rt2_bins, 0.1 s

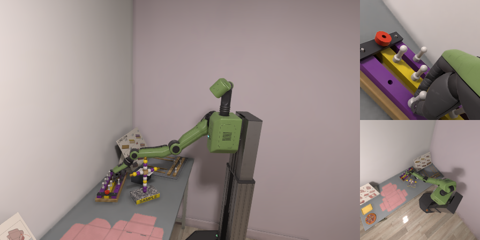R 719 -58 61, 2 0 -100, 98 21 2, 0, tips 14 36 124, 17 55 124, 7 45 63, -11 43 56. Base. Camera 460 1315 895, -10 -96 -26, -99 9 6

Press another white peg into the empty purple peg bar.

0 128 128 132 129 128 128 255 128 128 128 128 128 128 128 128 128 128 128 128 128 128 128
